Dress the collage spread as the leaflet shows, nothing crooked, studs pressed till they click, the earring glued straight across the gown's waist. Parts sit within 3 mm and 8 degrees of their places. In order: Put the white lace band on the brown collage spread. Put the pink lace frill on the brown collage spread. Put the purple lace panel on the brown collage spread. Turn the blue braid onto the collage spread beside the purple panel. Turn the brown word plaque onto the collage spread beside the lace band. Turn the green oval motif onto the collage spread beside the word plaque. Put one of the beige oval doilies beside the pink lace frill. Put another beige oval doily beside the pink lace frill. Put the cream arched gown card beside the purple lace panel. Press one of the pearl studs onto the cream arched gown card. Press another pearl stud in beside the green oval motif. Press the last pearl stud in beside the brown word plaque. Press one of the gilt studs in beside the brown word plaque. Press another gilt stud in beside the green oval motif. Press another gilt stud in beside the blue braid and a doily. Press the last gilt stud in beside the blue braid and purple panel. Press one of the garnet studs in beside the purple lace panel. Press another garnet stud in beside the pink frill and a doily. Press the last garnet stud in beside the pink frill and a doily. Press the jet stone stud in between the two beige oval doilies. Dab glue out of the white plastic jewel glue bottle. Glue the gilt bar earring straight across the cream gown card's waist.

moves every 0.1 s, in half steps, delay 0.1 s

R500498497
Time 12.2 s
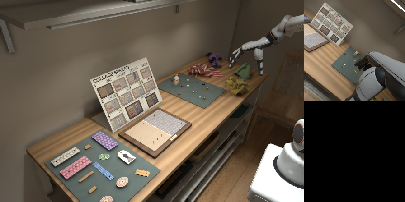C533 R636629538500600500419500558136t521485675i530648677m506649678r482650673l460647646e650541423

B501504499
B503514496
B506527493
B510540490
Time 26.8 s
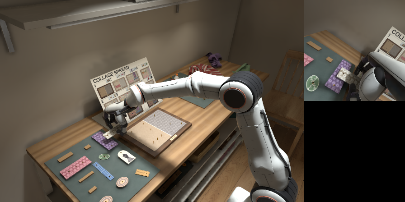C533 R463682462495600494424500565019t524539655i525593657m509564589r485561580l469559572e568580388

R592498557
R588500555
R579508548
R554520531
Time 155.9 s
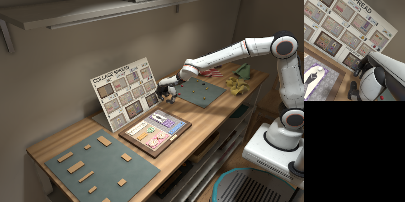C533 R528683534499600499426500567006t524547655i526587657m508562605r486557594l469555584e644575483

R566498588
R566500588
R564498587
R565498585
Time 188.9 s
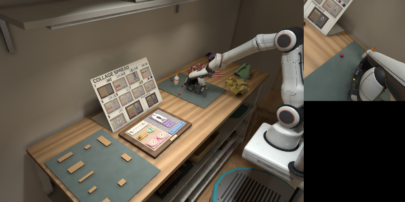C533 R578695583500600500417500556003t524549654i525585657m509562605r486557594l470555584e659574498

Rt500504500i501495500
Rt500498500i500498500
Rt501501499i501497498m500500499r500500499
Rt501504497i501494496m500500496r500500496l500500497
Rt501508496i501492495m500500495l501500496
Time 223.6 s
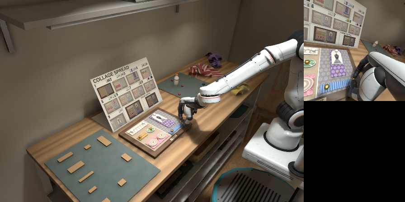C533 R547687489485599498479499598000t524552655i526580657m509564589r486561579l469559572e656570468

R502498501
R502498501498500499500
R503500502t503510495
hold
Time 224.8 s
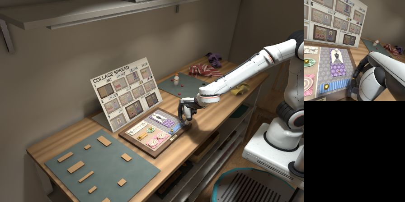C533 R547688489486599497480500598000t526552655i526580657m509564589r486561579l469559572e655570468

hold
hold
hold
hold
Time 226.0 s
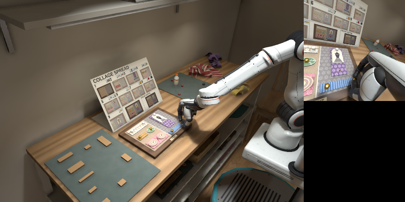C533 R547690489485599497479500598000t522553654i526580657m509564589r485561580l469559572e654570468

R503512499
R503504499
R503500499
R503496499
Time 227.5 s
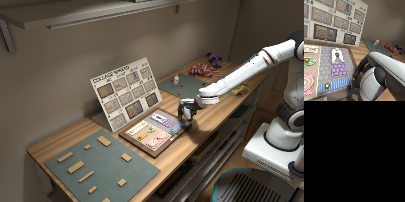C533 R547689489486599497479500598001t522551654i526583658m509564589r486561579l468559572e654570468

Rt502497500i499503499m500497510
Rm500497511r500498510l501498509
Rm499500509r500498507l501499506
R503488507t501500500m499501506r500500505
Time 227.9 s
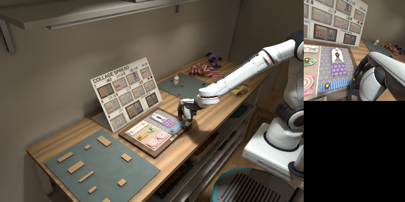C533 R547689489486599497479500598005t523547654i525587657m509561598r486559585l469557577e654570468

R503468514500498500500m500500503r500500503l500500502
R504462534500494500500m500500503r500500503l500500502
R507474565501492498500i500499500l500500502
R508490592502490497500r500499502l501500502
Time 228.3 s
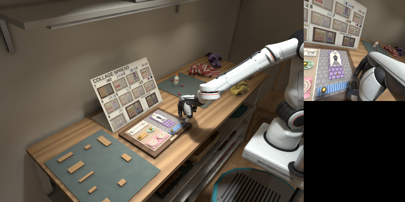C533 R547684492486599497477500597006t524547654i525587657m509561604r486558591l469556582e658569469

R507496604503488495500
R509500605503488495500l501499501
R509500605502488497500
R509500605504488498500
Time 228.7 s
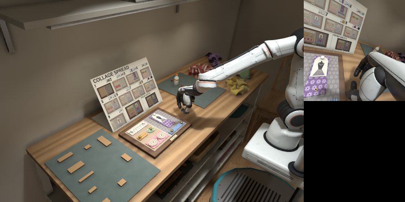C533 R549683513491600497469500595006t524547654i525587657m509561605r486557593l470556584e659569473

R510498606504488498500
R509498605505490496500
R508498607505490496500
R508500607505488496500
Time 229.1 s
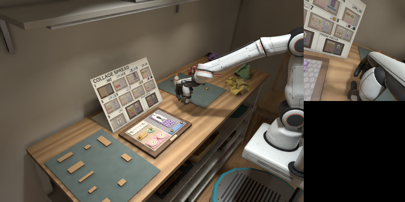C533 R550684536494600497460500592006t524547654i525587657m509561605r486557593l470555584e657570478

R510500606504488498500
R510500603504488498500
R507498597504490498500
R506500581506492499500
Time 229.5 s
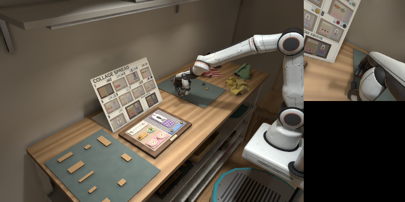C533 R552684559498600498451501587006t524547654i525587657m509561605r486557593l470555584e652572486

R507508558506494499500
R505508535503496499500
hold
R501498503
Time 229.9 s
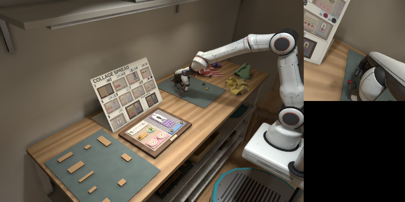C533 R553686572500600499447501585006t524547654i525587657m509561605r486557593l470555584e649575492

hold
hold
R503516499
R503530499
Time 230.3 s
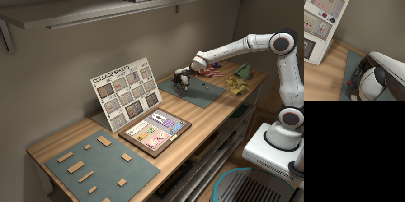C533 R553686573499600500447500585006t524547654i525587657m509561605r486557593l470555584e649575492

R503536499
R503528499502500501500
R503520499
R501514498
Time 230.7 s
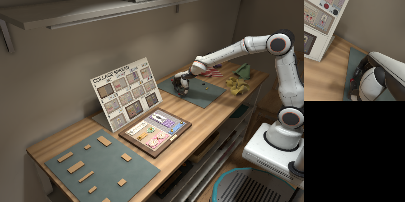C533 R553693573500600500447500585006t524547654i525587657m509561605r486557593l470555584e647576494

hold
R503502499
hold
hold
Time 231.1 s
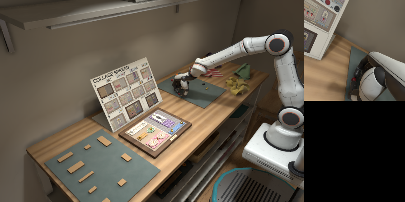C533 R553695573499600500447499585006t524547654i525587657m509561605r486557593l470555584e646577495

Rt500502500i500497499
Rt500504500i501495500
Rt500504500i501495500
Rt500504500i500495500
Rt500499500i500498499
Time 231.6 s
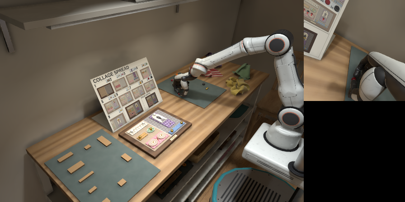C533 R553695573499600500447499585000t524550654i526583657m509561605r486557593l470555584e646577495

Rt500501499i500497498m500500499r500500499l500500499
Rt501504497i501494496m500500496r500500496l501501497
Rt501508496i501492496m500500495l501501496
Rm500500495r500500496l501501496
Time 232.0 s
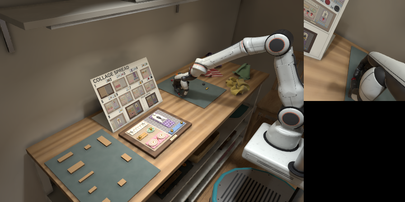C533 R553695573499600500447499585000t525551654i526581656m509561603r486557591l470556582e646577495

Rt500507497i501493497m500500495r500500496l501501496
Rt500504499i501496499m500500496r500501496
Rt500503499i501497499m500500496r500501496l500501497
Rm500500496r500501496l500501497
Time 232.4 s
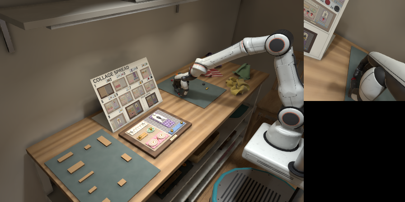C533 R553695573499600500447499585000t525551654i526581656m509562597r486557586l470557578e646577495

R501496498m500500496r500501496l500501497
R501478496t500504499i500496499m500501496l500501497
R500458490r499502498
R494448467500498500500i500496498m500502498r499502498
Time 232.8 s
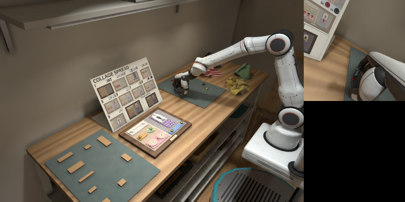C533 R553692572499600500447499585000t525551654i526581657m509562592r486558582l470559574e647576494

R487454441
R481472417500496500500t500504498r500502499
R476490407500496500500t500505497i501495497m500500499r500501499l500500499
R475500401498494499500t500506497i501494497r500501499
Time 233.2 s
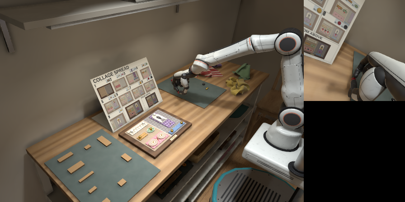C533 R550684561499600501446498584000t525551654i526581657m509564590r486560581l469559573e651573487

R475500398498494499500t500507497i501493497
R477500402498496499500t501508497i502492496
R477498402498496499500t501509496i502491495r500501499l500501500
R478500401498494499500
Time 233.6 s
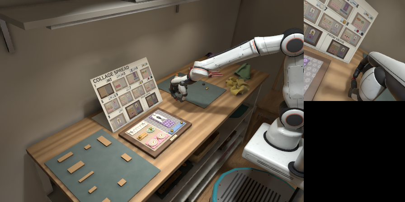C533 R544684537499600501443498582000t525551654i526581657m509563590r486561580l469559573e653571481

R477500402497494501500
R475500401497494501500
R475500401498494499500
R477500402
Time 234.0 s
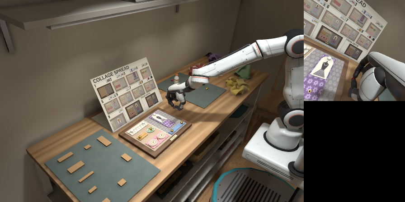C533 R538684515499600501439498579000t525551654i526581657m509563590r486561580l468560572e653571476

R478500403497496501500
R480500409497494501500
R480500419
R485508439497496501500
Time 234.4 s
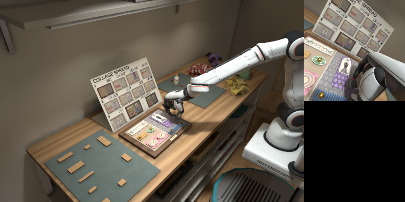C533 R533685495499600501437498578000t525551654i526581657m509563590r486561580l468560572e650572471

R492516461
R497512483
Rt500508497i501492496m500501499
Rt500507497
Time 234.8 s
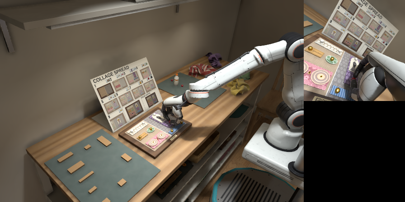C533 R531687487499600501436499577000t525551654i526581657m509563589r486561580l468560572e647573469

Rt500504498i501495498
Rt500504498m500500501
R502500501l501499500
R503502502498500499500m500499501r499500500
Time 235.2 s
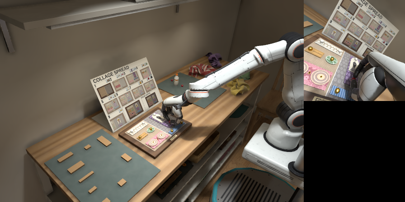C533 R531687488499600500436499577000t525551654i526581657m509564589r486561580l468560572e647573469

R503504502
R502504501
R503506499
R503506499
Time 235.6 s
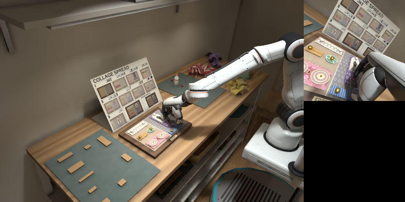C533 R531688488500600500436500577000t525551654i526581657m509564590r485561580l469559572e647573469

hold
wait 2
R503500499t500507497i501493496m500500501r500499501l501500501
R502502501t500509496i501490495r500500501
R502508501m500501500l501500500
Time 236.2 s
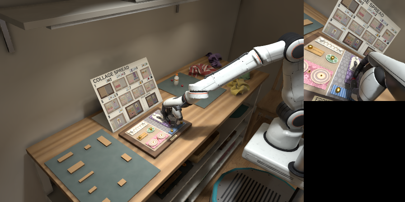C533 R532689488500600500436500577000t525551654i526581657m509563590r485561580l469559572e646573469

R503512499t500510496i502490495r500501499
R503516499t501512495i502488494m500500499
R503520499t501514494i503486493
R503520499t502516493i503484492
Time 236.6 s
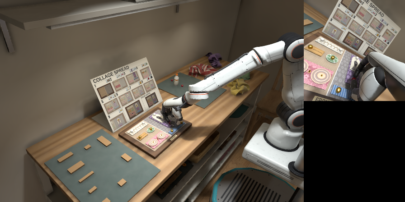C533 R531690488499600500436500577000t524551654i526581657m509564590r486561580l469559573e646573469

Rt503518492i504482491
R503512499t503520491i504480489
R503504499t503521490
R502496501r500500499
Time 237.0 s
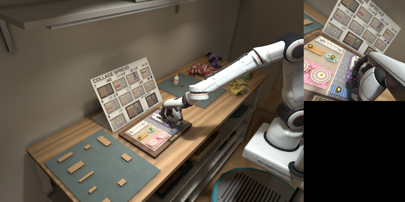C533 R532690488499600500436499577000t524551654i531580657m509564589r486561580l469559573e646573469

R505494503501500498500i502479487
hold
hold
hold
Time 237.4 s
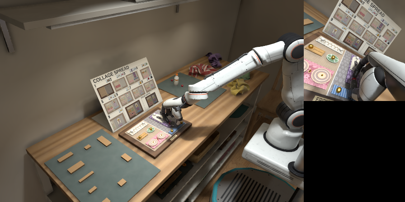C533 R531690488500600500436500577000t524552655i529580658m509564589r486561580l469559572e646573469

hold
Rt501511495i499489493
Rt500499500i500499500
Ri500501500
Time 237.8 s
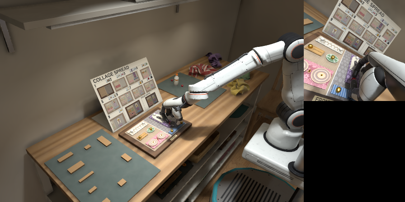C533 R531690488500600500436500577000t524552655i529580658m509564589r486561580l469559572e646573469

Rt501498500i501502500
Rt500498500i500503500
Rt500497500i500503500
Rt500496499i499505499m500499506r500497504l500500503
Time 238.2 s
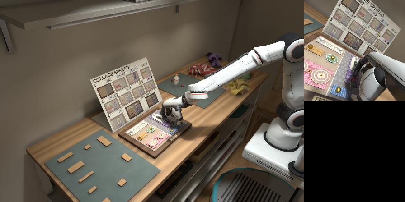C533 R531690488500600500436500577003t524549655i529583658m509564589r486561580l469559572e646573469

Rt500498500i497504499m500498510r500495505l500498504
Rt500499500m500497511r500498509l501497509
Ri498500499m500500508r500499505
R504486505m500500506r500500504l501500505
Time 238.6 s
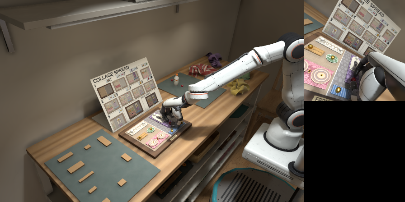C533 R531690488500600500436500577006t524547655i526587657m509561599r486557585l469557577e646573469

R505466511500502500500r500500503l501500503
R512460532500506500500i499500500r500500503
R524472565500512500500m499501501r500500503l500500502
R532488589500516500500r500500503l500500502
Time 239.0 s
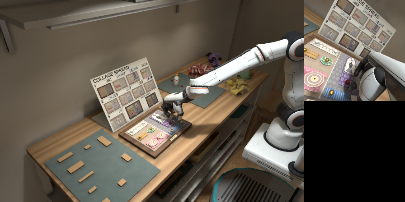C533 R533684491500600500437500578006t524547655i526587657m509561604r486557591l470556583e649572470

R534494600500518500500
R535498601500520500500m500500501
R535498601500520500500
R535498601503518499500
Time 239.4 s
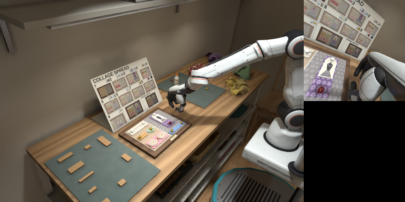C533 R540683514499600499450501586007t524547655i525587657m509562605r486557593l470556585e652571474

R536498604503518499500
R535500601503520499500
R535498601503520499500
R536498604503520499500
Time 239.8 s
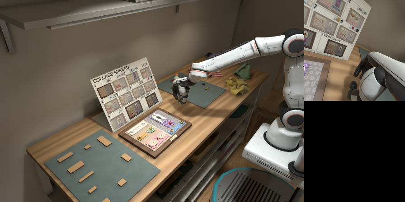C533 R547683536500600499462501593007t524547655i525587657m509562605r486557593l470556585e652571479

R536498604502520501500
R535500601502518501500
R535498601503518499500
R535500601503520499500
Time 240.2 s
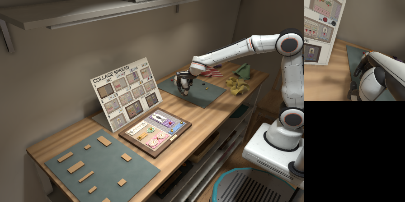C533 R554683556499600499474501596006t524547655i525587657m509562605r486557593l470556585e651573485

R535498601503520499500
R534500603503520499500
R534498603504520501500
R527500600504518501500
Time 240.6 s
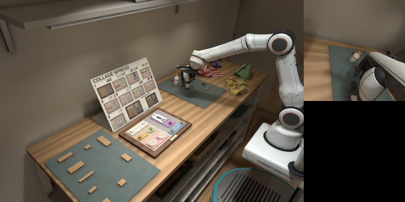C533 R562683581499600499490501599006t524547655i525587657m509562605r486557593l470556585e647576493

R513500595503516499500
R498506578503510499500
R484512549503504499500
R480512523
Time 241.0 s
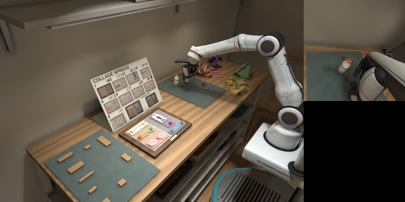C533 R563684600500600499499501600006t524547655i525587657m509562605r486557593l470556585e642581503

R488506507
hold
hold
hold
